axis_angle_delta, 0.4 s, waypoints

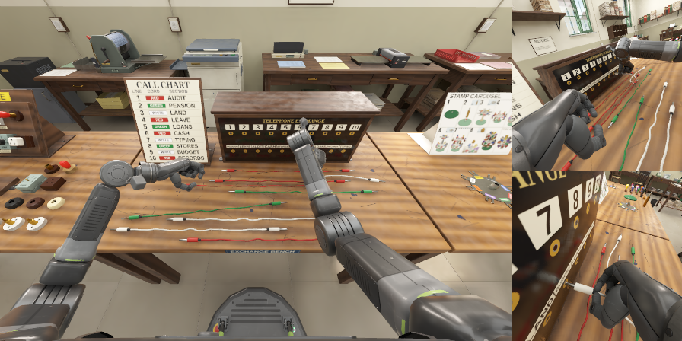R 638 -242 68, 41 6 -91, -8 -99 -10, 0, tips 17 37 107, 19 53 109, 7 45 63, -10 43 56, -22 42 51. L 452 196 153, 1 -52 -85, -77 54 -34, 7, tips 18 -31 106, 18 -62 108, 6 -44 74, -10 -40 66, -21 -39 60. Base. Head 0 46. Camera 84 2 610, 68 0 -73, 0 -100 0

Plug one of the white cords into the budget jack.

right position: 1.7 0.3 0.2; rotation: -0.12 -0.99 -0.03 0.4; gripper: 0.0; thumb: 0.2 1.1 -0.6; index: 0.2 -1.0 -0.6; middle: 0.0 0.0 0.0; ring: 0.0 0.0 0.0; little: 0.0 0.0 0.0
left position: -0.1 0.0 0.0; gripper: 0.7; thumb: 0.0 0.0 0.0; index: 0.0 0.0 0.0; middle: -0.1 0.0 0.0; ring: 0.0 0.0 0.0; little: 0.0 0.0 0.0
base: 0.0 0.0 0.0
